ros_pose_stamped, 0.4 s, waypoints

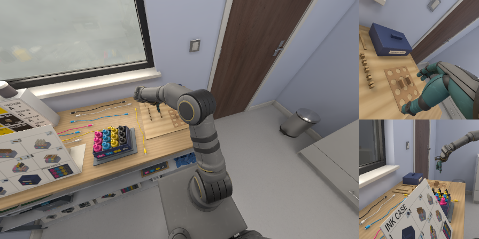R 544 49 181, 4 -7 -100, 43 -90 9, 66, tips 12 0 105, 20 78 105, 5 79 105. Base. Camera 12 134 711, 60 -21 -78, -33 -94 0
pose: {position: {x: 0.5438, y: 0.0490, z: 0.1808}, orientation: {x: 0.974, y: 0.221, z: 0.013, w: 0.041}}
gripper: {position: 0.0660}
thumb: {thumb_x: 0.0121, thumb_y: -0.0001, thumb_z: 0.1046}
index: {index_x: 0.0198, index_y: 0.0784, index_z: 0.1054}
middle: {middle_x: 0.0054, middle_y: 0.0786, middle_z: 0.1051}
base: {forward: 0.0000, left: 0.0000, turn_left: 0.000}

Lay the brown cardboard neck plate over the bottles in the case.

pose: {position: {x: 0.5729, y: -0.0484, z: 0.1344}, orientation: {x: 0.996, y: 0.085, z: 0.005, w: 0.042}}
gripper: {position: 0.0661}
thumb: {thumb_x: 0.0122, thumb_y: 0.0000, thumb_z: 0.1047}
index: {index_x: 0.0197, index_y: 0.0777, index_z: 0.1053}
middle: {middle_x: 0.0057, middle_y: 0.0790, middle_z: 0.1050}
base: {forward: 0.0002, left: 0.0006, turn_left: 0.000}
